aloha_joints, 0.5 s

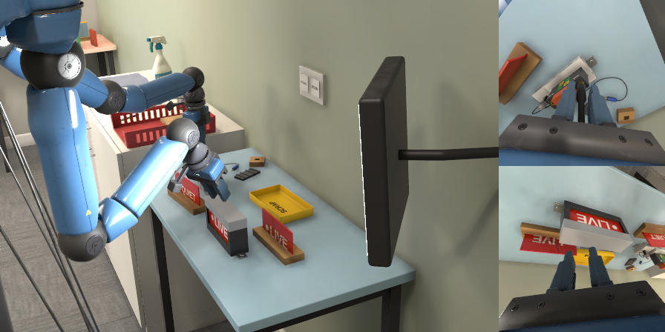R joints -11 -6 130 4 -93 -7, 463 -128 174, 47 16 -87, -32 95 0, 25. L joints 11 46 48 0 -93 -72, 675 334 123, 1 0 -100, 87 50 1, 24. Torso joints 725. Base. Camera -258 -1331 824, 52 76 -38, 81 -58 -5
[0.197, 0.802, 0.831, 0.000, -1.627, -1.249, 0.25, -0.187, -0.112, 2.261, 0.066, -1.630, -0.117, 0.27, 0.725, 0.000, 0.000, 0.000]

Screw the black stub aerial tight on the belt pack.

[0.197, 0.804, 0.826, 0.001, -1.627, -0.210, 0.25, -0.187, -0.112, 2.261, 0.066, -1.630, -0.117, 0.27, 0.725, 0.000, 0.000, 0.000]
